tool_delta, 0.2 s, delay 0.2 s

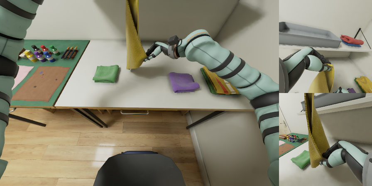R 27 270 362, -77 63 -10, -14 -3 99, 0, tips 11 30 105, 18 40 105, 3 39 106. L -30 77 422, 85 53 1, 6 -6 -100, 0, tips 11 -33 106, 19 -43 106, 7 -44 106. Base. Head 0 41. Camera 1225, 0 84 54, 100 0 0

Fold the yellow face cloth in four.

R494504468493488500501t505530485i497482491m501491494 L492499495503478486500t505468484i497520490m497511494 B500500500 E500500
